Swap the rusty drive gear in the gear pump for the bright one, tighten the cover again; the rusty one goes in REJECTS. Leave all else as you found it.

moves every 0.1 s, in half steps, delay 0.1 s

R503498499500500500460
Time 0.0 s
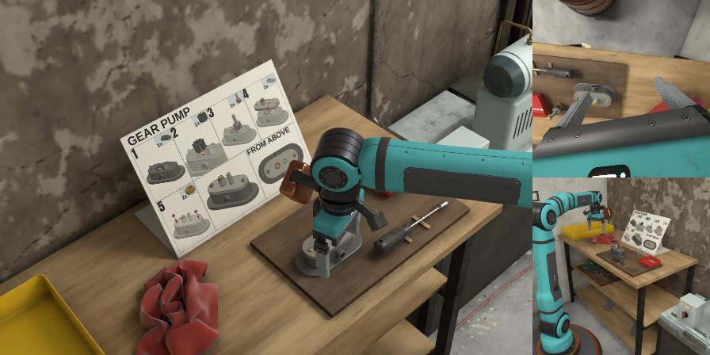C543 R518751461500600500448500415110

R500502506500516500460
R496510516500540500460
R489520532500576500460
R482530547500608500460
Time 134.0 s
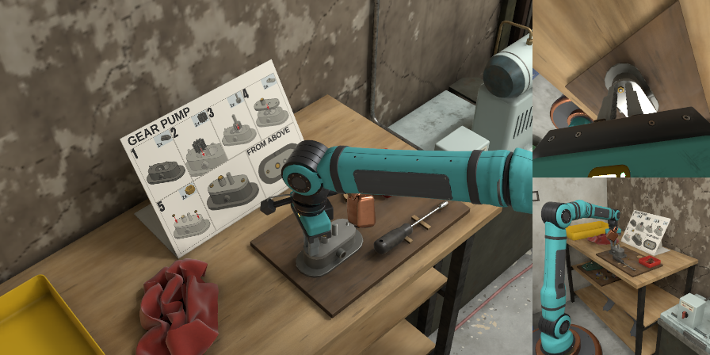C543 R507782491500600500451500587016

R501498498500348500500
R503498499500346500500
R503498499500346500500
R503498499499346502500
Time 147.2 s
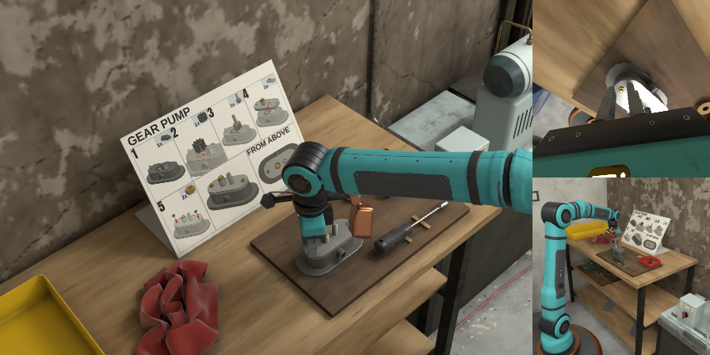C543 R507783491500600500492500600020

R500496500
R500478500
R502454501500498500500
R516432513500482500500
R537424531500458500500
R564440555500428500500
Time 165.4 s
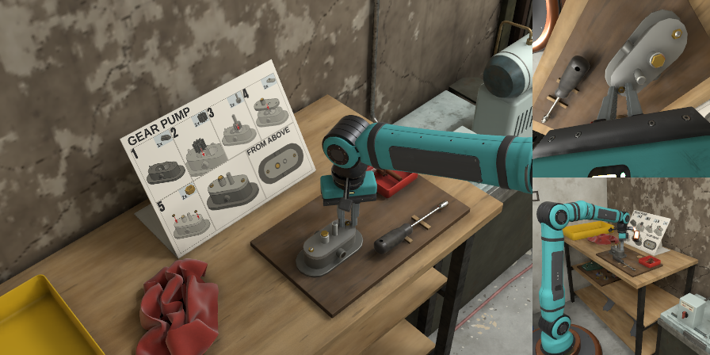C543 R527782508500600500404500473016

R503498499500346500500
R503498499500346500500
R503496499499346502500
R500496500499346502500
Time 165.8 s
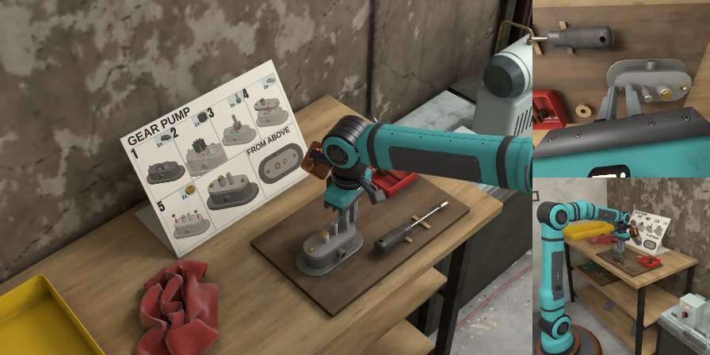C543 R527782508501600500455500411016

R501498498499346502500
R501498498500346500500
R503498499500346500500
R503498499500346500500
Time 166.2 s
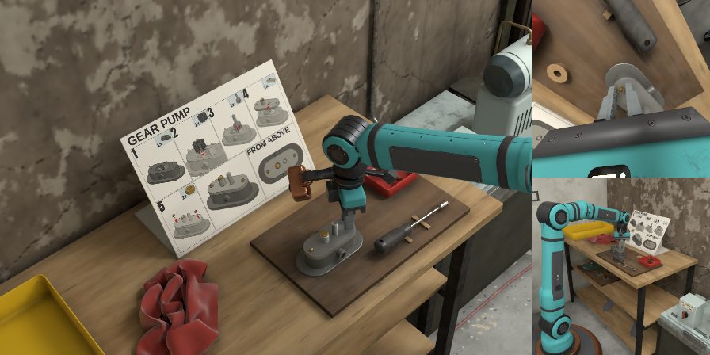C543 R527782508500600500536500407016

R502498501500346500500
R500498500498346499500
R500498500498346499500
R501498498498348499500
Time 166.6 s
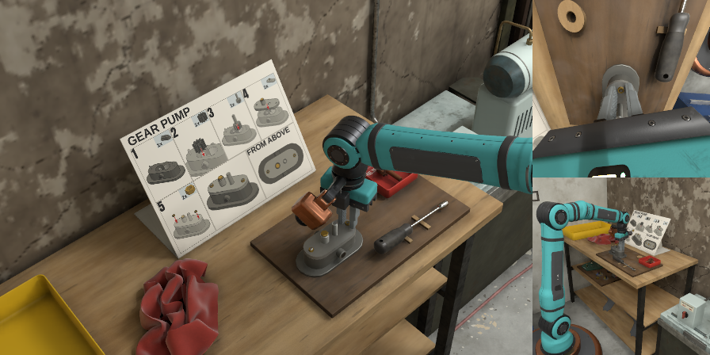C543 R527782508500600500593500464016

R503498499500352500500
R503496499500388500500
hold
hold
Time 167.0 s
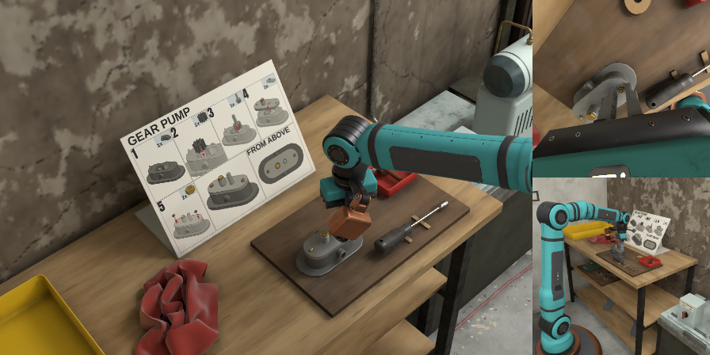C543 R527782508500600500593500536016

R501498498500492500500
hold
hold
hold
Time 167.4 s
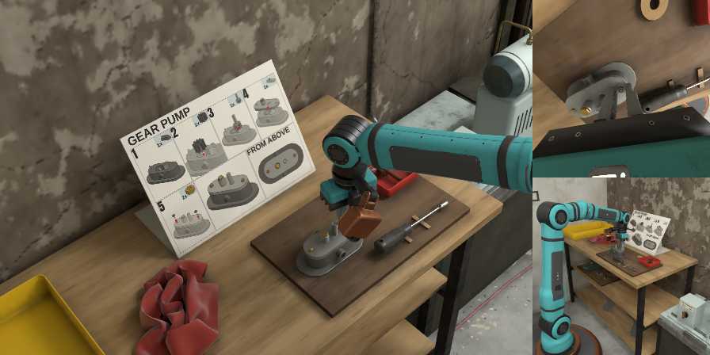C543 R527782508500600500591500542016

R501498498500502500484
hold
hold
R503498499500500500500
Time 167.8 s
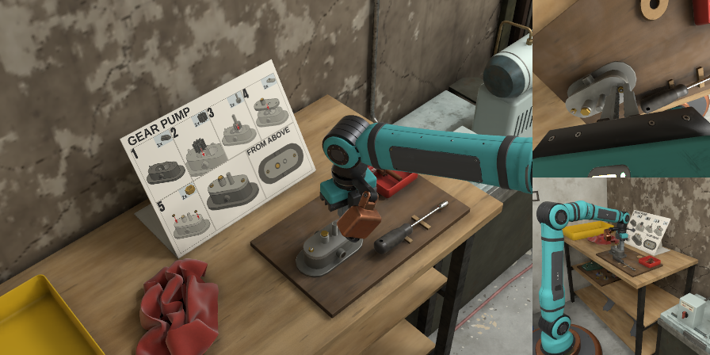C543 R527782508500600500591500542009

R503498499500520500500
R503498499500564500500
R503498499500608500500
R503498499500638500500
R503498499500650500500
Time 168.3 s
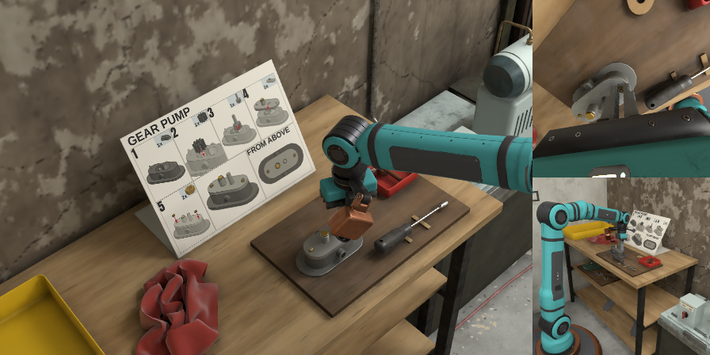C543 R527782508500600500600500509009

R503498499500652500500
R503498499500654500500
R503498499500654500500
R503498499500654500500
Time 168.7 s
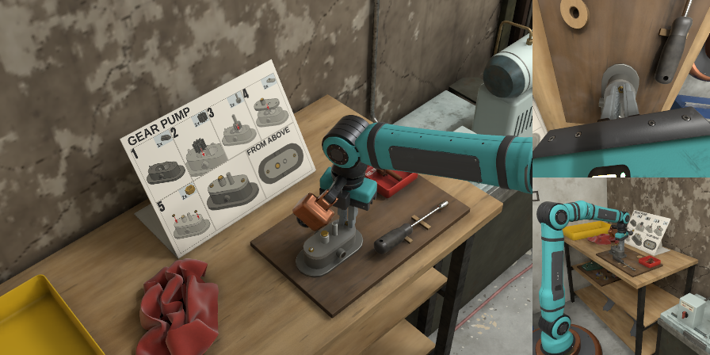C543 R527782508500600500575500434009

R503498499500654500500
R503498499501654498500
R503498499501654498500
R503498499501654498500
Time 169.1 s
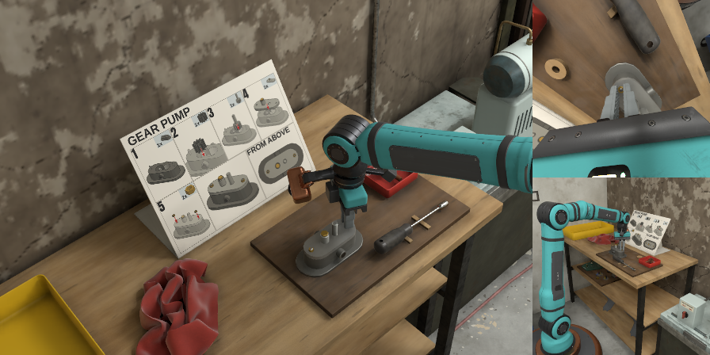C543 R527782508500600499501499400009

R503498499503654499500
R503498499503656499500
R503498499501656498500
R503498499501654498500
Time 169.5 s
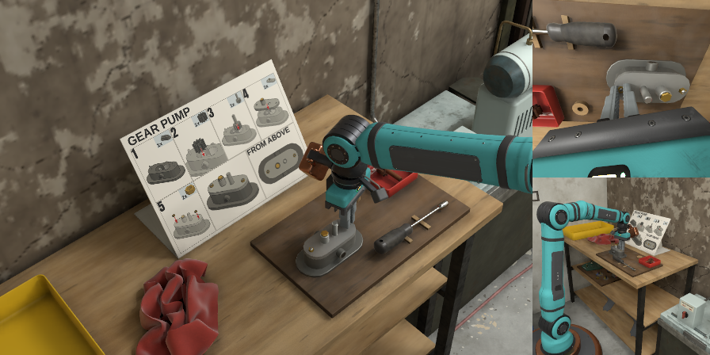C543 R527782508500600500427500432009

R503498499500654500500
R503498499501652498500
R503498499500654500500
R501498498499654497500
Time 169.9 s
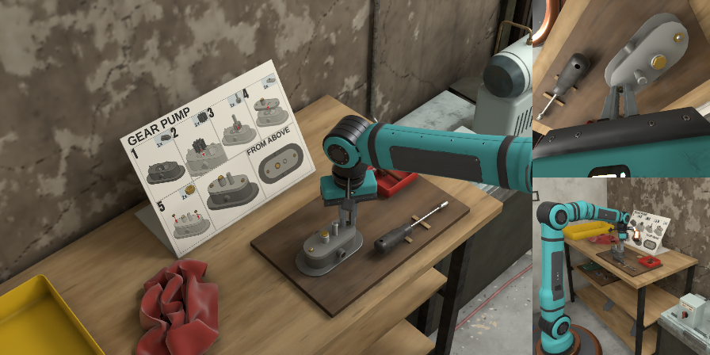C543 R527782508500600500400500508009

R501498498500654500500
R501498498500654500500
R501498498500654500500
R501498498500654500500
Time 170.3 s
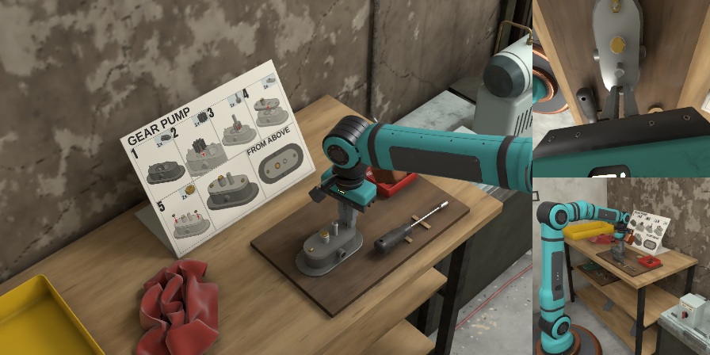C543 R527782508500600501439499579009

R501498498498640499500
R501498498500598500500
hold
R501498498499520502500
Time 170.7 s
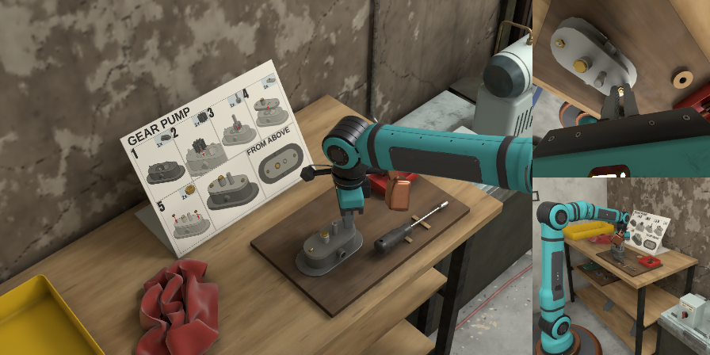C543 R527782508501600500504500600009

hold
hold
R501498498500500500515
R501498498500500500507
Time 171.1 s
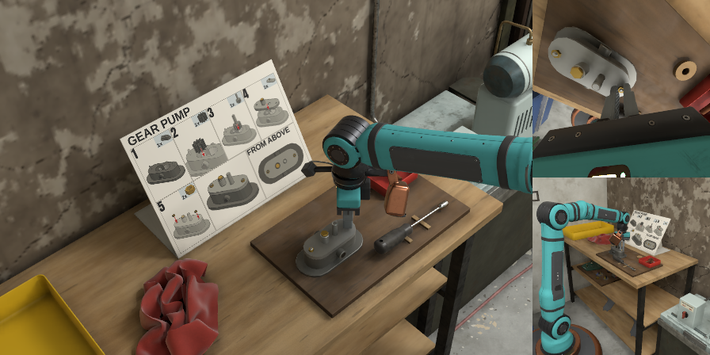C543 R527782508500600500509500600009

hold
hold
R503496499500498500500
R503498499500466500500
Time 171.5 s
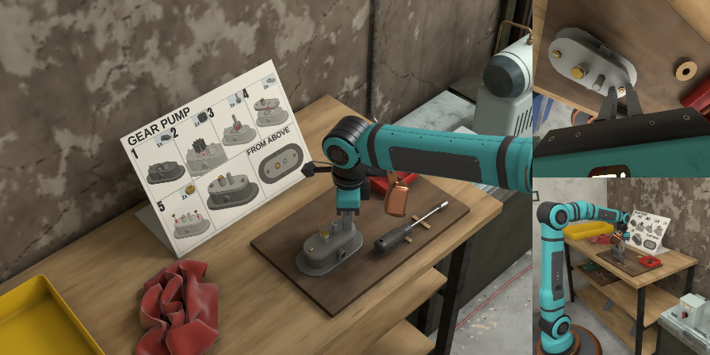C543 R527782508500600500509500600016

R503498499500422500500
R501498498500380500500
R501498498500358500500
R501498498500348500500
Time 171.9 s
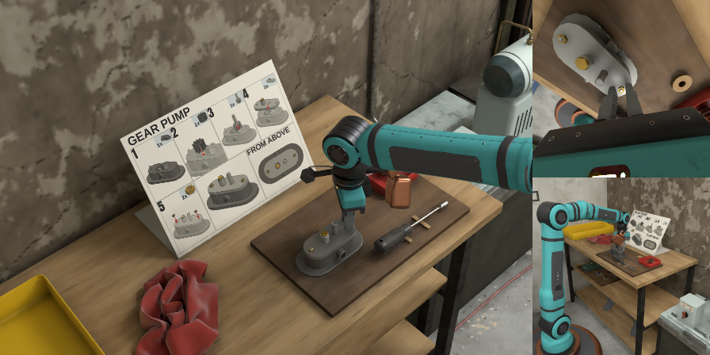C543 R527782508500600500469500595016

R501498498500346500500
R503496499500346500500
R503496499500346500500
R503496499499346502500
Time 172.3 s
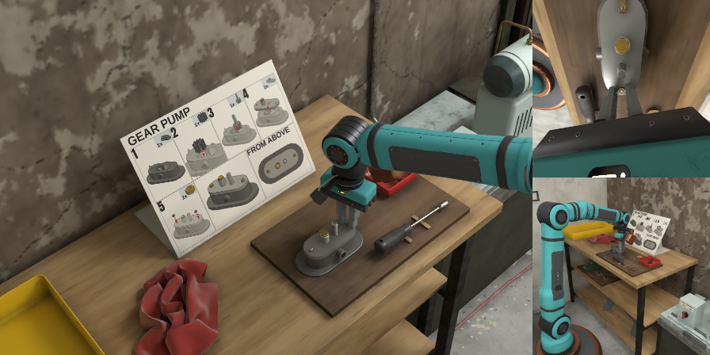C543 R527782508501600500409501542016

R500498500499346502500
R500498500499346502500
R500498500501348503500
R503498499501348503500
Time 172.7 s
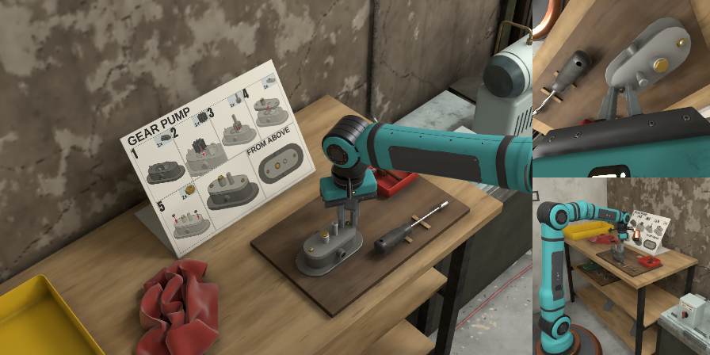C543 R527782508501600500408500461016

R503498499499348502500
R503498499500346500500
R501498498500346500500
R501498498500346500500
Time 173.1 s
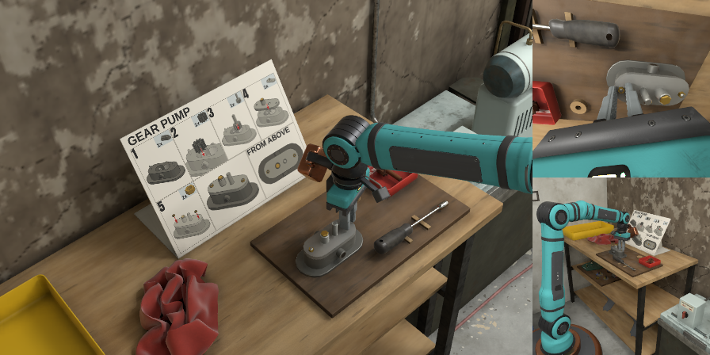C543 R527782508500600500466500406016

R501496498499346502500
R503496499499346502500
R503498499499346502500
R503498499500346500500
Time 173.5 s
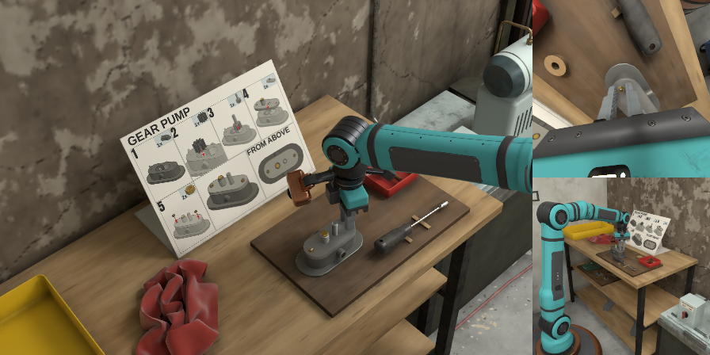C543 R527782508500600500547500412016

R501498498500346500500
R500498500500346500500
R500498500500346500500
R502498501500346500500
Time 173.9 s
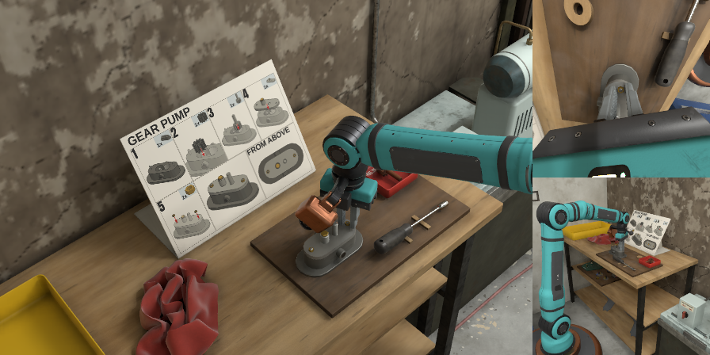C543 R527782508500600500597500475016

R503498499500372500500
R503498499501416498500
hold
hold
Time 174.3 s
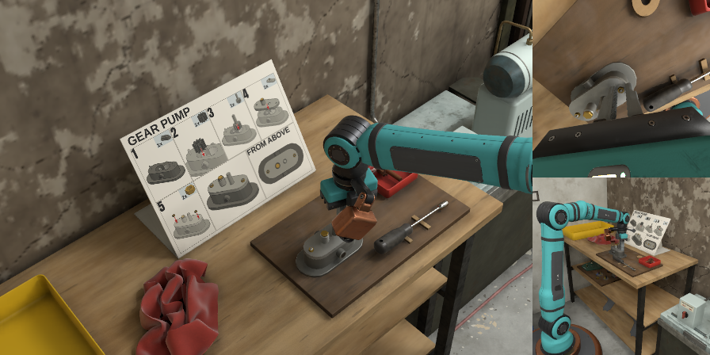C543 R527782508500600500592500539016

hold
R501496498
hold
hold
R501498498500500500484
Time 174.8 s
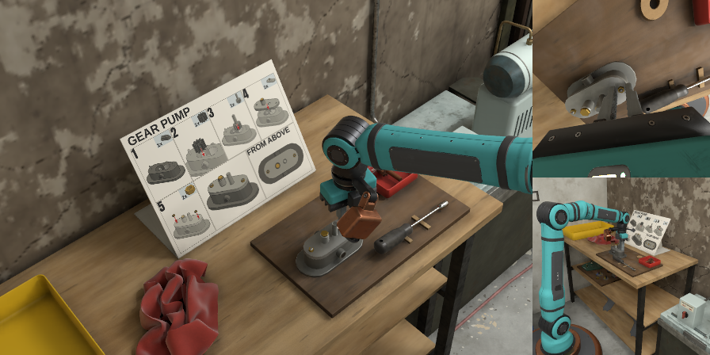C543 R527782508500600500591500542016

hold
hold
hold
R503498499499524502500
R503498499499568502500
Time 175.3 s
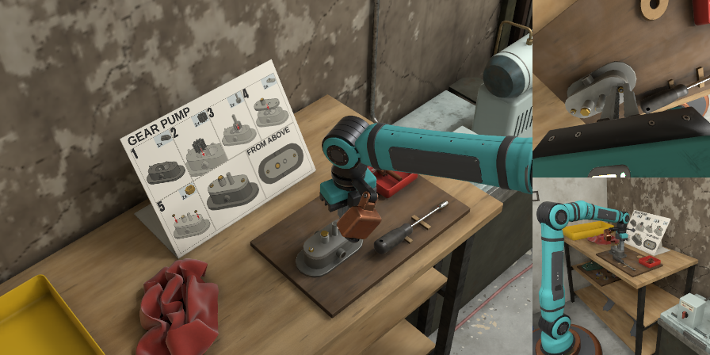C543 R527782508500600500591499542009

R503498499499612502500
R503498499500640500500
R503498499500650500500
R503498499500654500500
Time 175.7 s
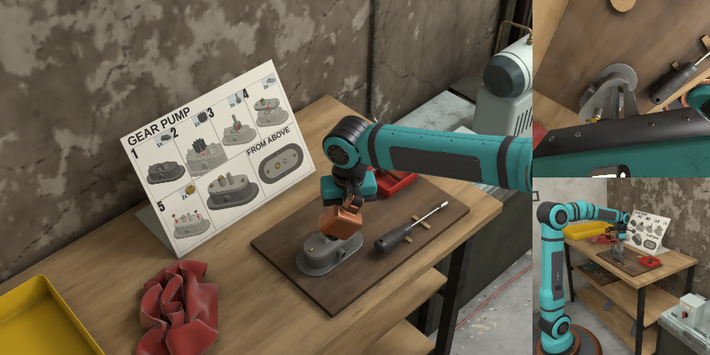C543 R527782508500600500599500487009

R503498499500654500500
R503498499500654500500
R503498499500654500500
R503498499500654500500
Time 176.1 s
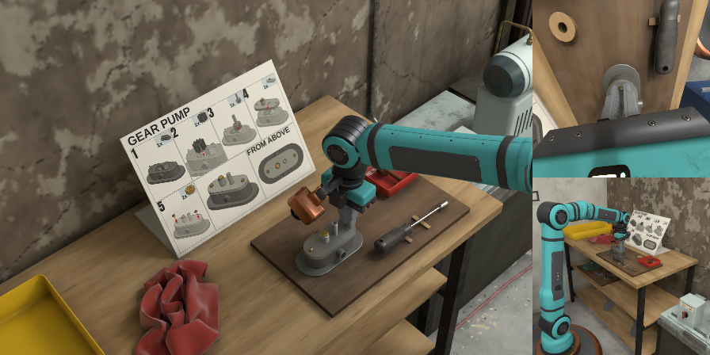C543 R527782508500600500558500418009

R503498499500654500500
R503498499501654498500
R503498499501654498500
R503498499501654498500
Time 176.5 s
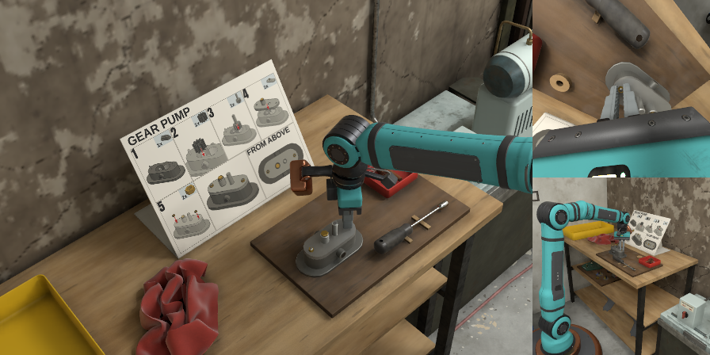C543 R527782508500600499478499402009

R503498499501654498500
R503498499501654498500
R503498499501654498500
R503498499501654498500
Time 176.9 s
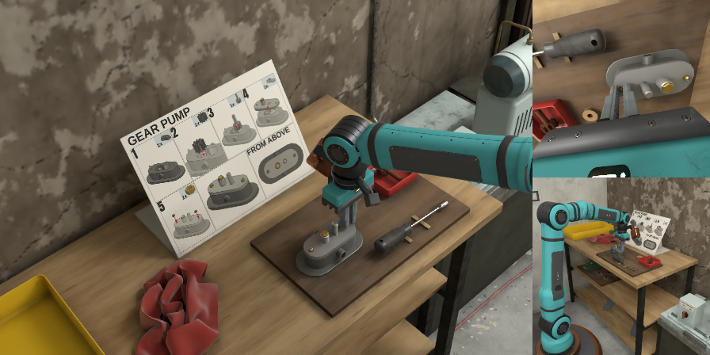C543 R527782508500600500413500450009

R503498497501654498500
R502498496500654500500
R502498496500654500500
R501498498498654499500
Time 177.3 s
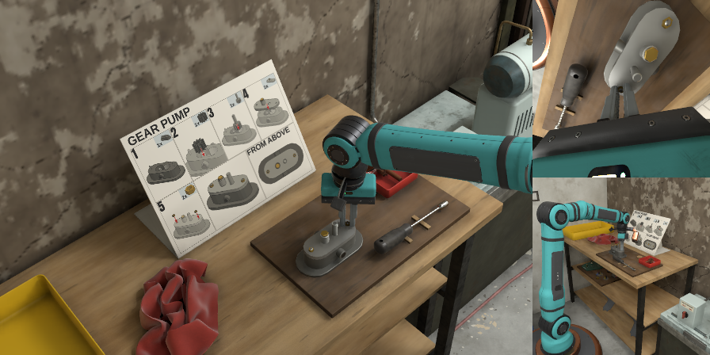C543 R527782508500600500405499531009

R501498498498654499500
R501498498498654499500
R501498498500654500500
R501498498500636500500
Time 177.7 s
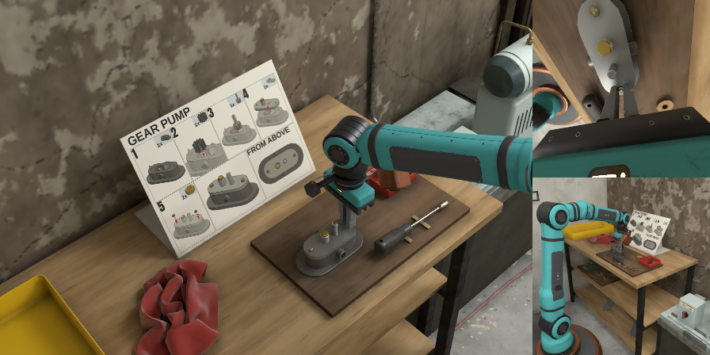C543 R527782508500600500459500591009

R501498498500594500500
hold
hold
hold
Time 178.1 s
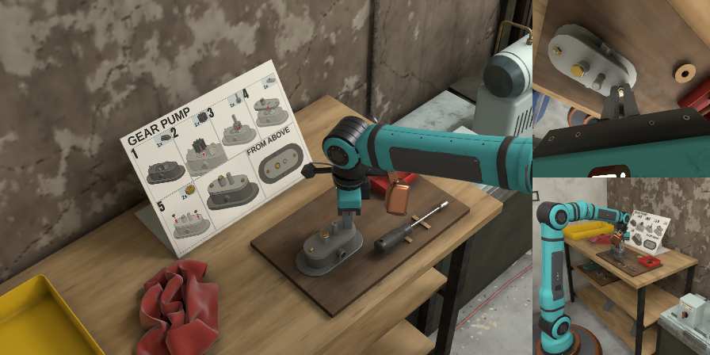C543 R527782508500600500508500600009

hold
R501498498500500500514
R501498498500500500507
R501498498500496500500
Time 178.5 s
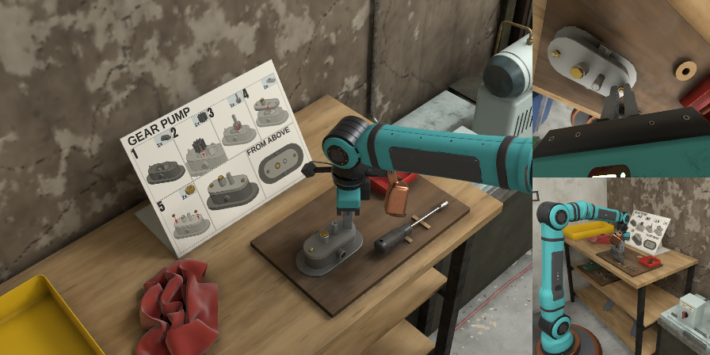C543 R527782508500600500509500600023

R503498499499462502500
R503498499499418502500
R503498499500378500500
R501496498500356500500
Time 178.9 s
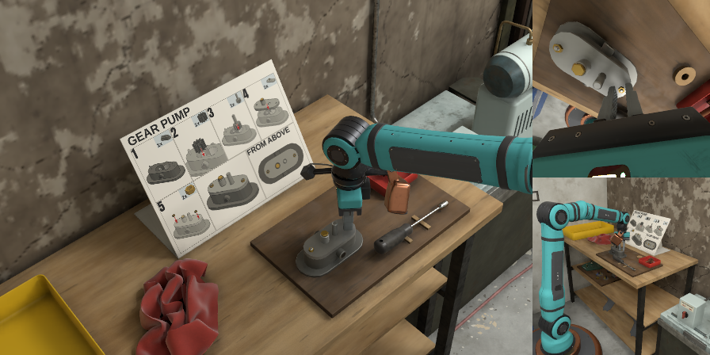C543 R527782508500600500486500599016

R501496498500348500500
R501496498500346500500
R501498498500346500500
R501498498502346501500
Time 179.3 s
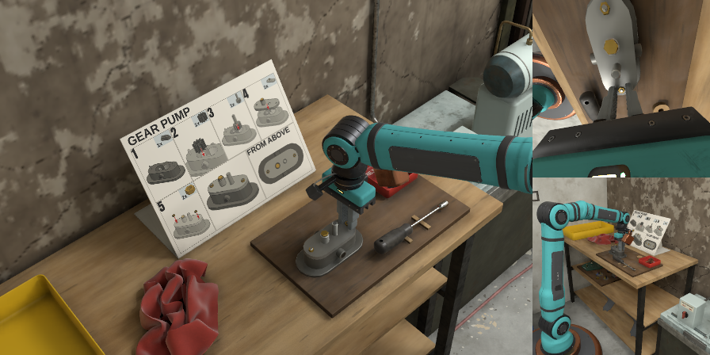C543 R527782508500600499419501558016

R500498500499346502500
R502498501499346502500
R502498501499346502500
R503498499501346503500
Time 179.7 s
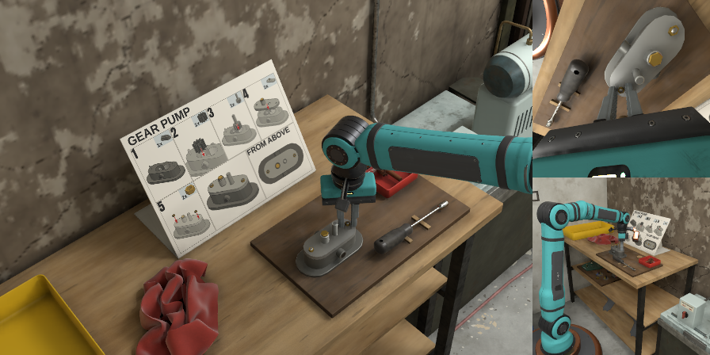C543 R527782508500600499402500479016

R503498499501346503500
R503496499502348501500
R501498498500348500500
R501498498500348500500
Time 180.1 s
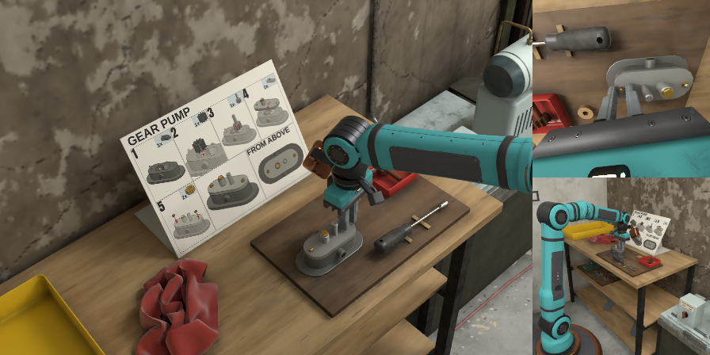C543 R527782508500600500450500414016

R501498498500346500500
R503498499499346502500
R503496499499346502500
R503498499498346499500
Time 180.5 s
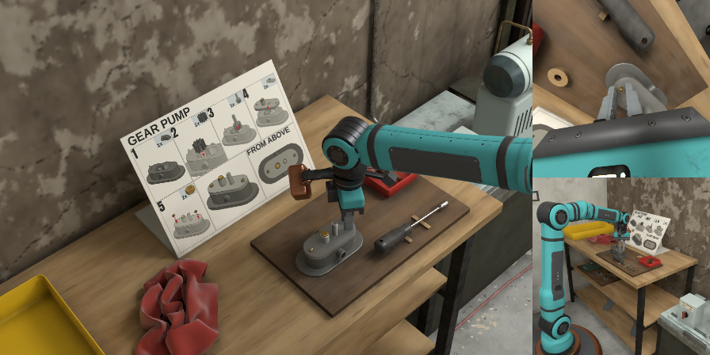C543 R527782508500600500530500405016

R501498498500346500500
R501498498500346500500
R500498500500346500500
R502496501500346500500
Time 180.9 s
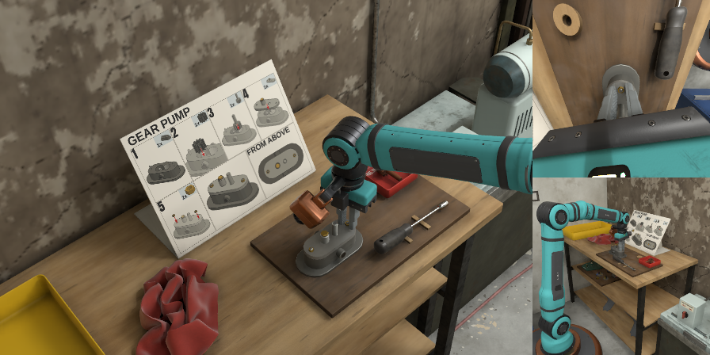C543 R527782508500600500591500458016

R502498501500348500500
R503498499498376499500
R501498498498420499500
R501498498
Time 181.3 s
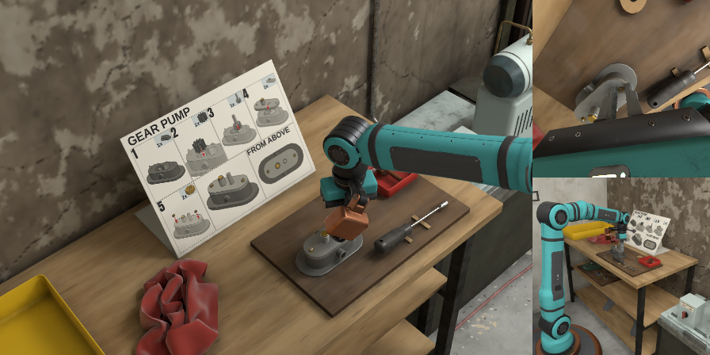C543 R527782508500600500594500533016

hold
hold
hold
R501496498502500501484
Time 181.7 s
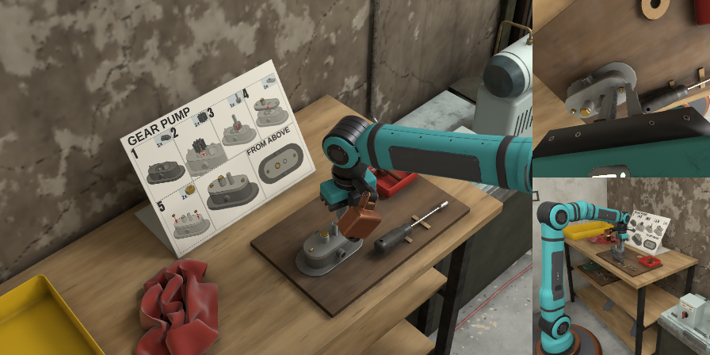C543 R527782508500600499591500542016

hold
hold
hold
R503496499500510500500
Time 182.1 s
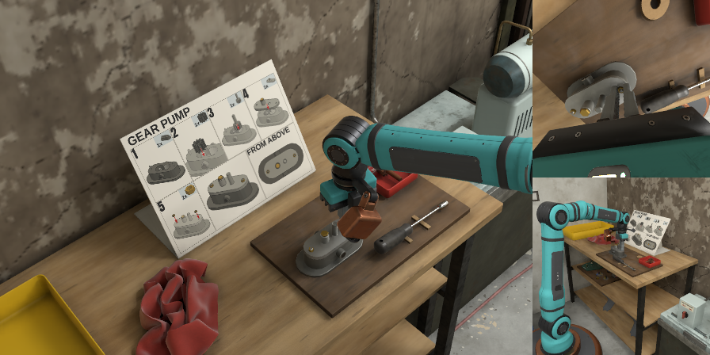C543 R527782508500600500591500542009

R503498499500550500500
R503498499500594500500
R503498499500630500500
R503498499500644500500
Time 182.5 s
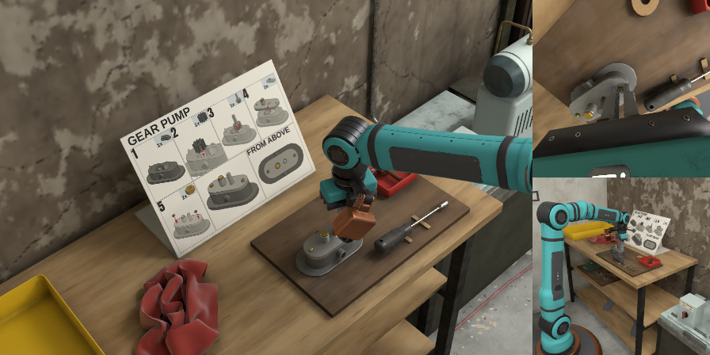C543 R527782508500600500599500515009

R503498499500650500500
R503498499500650500500
R503498499500650500500
R503498499502650501500
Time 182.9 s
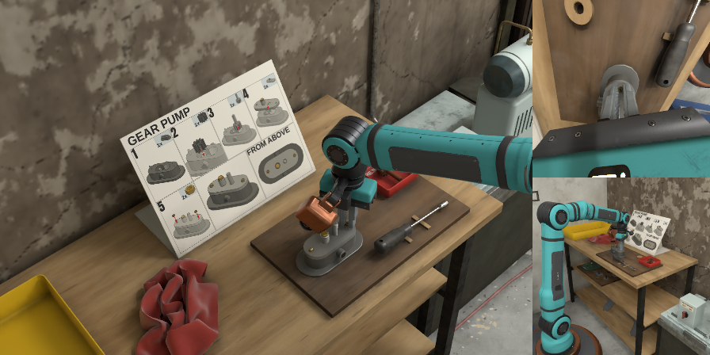C543 R527782508500600500580500440009

R503498499502650501500
R503498499502650501500
R503498499500650500500
R503498499500650500500
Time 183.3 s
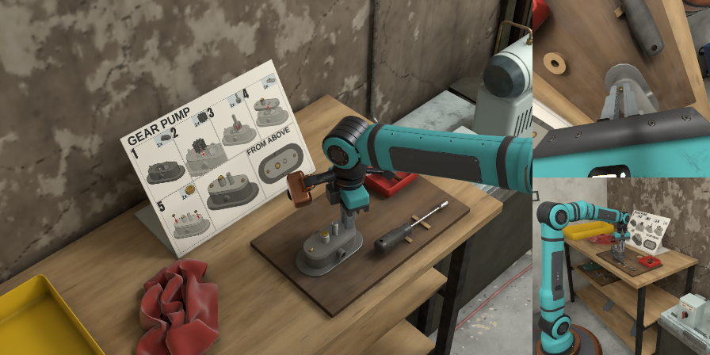C543 R527782508500600500511500401009

R503498499500652500500
R503498499501652498500
R503498499501652498500
R503498499501650498500
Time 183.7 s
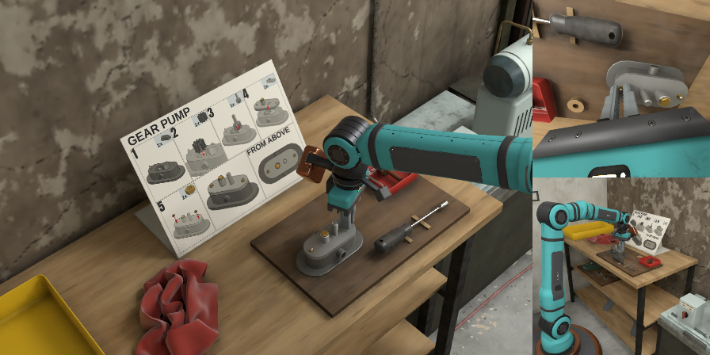C543 R527783508499600500435500424009

R503498499501650498500
R503496499500650500500
R503496499500650500500
R503496499500650500500
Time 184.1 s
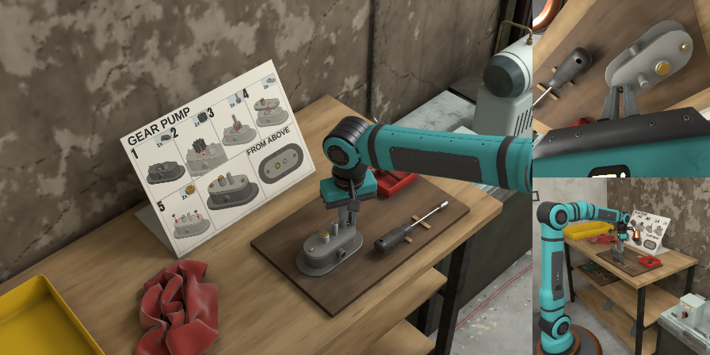C543 R527783508500600500400500495009

R503498499500650500500
R501498498498650499500
R501498498498650499500
R501498498498650499500
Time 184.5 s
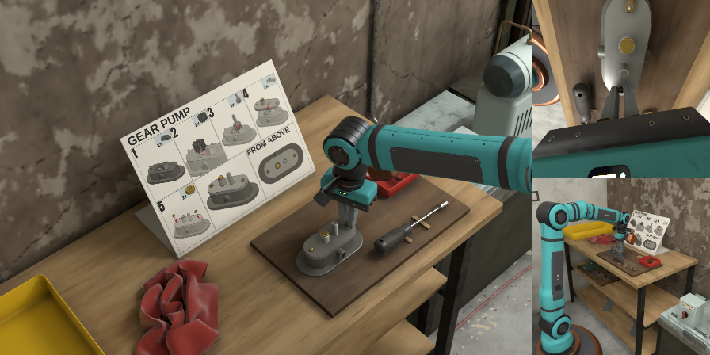C543 R527783508499600500427499569009

R501496498498646499500
R501496498500610500500
R501496498500566500500
hold
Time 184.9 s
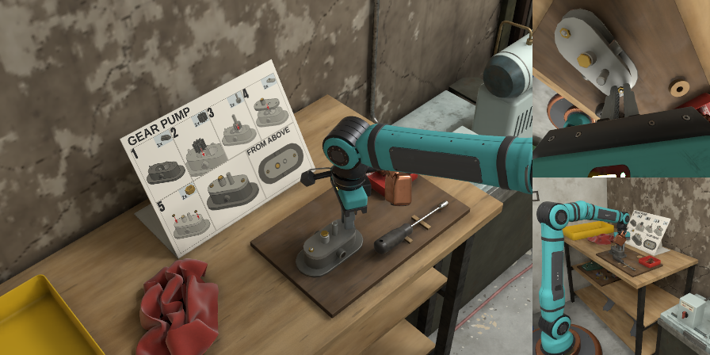C543 R527783508500600500491500600009

hold
hold
hold
R503496499500500500514
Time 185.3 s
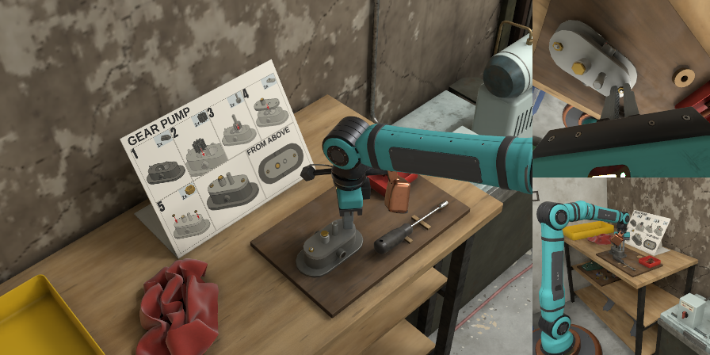C543 R527783508500600500498500600009

R503496499500500500511
hold
hold
R501488498
R501466498
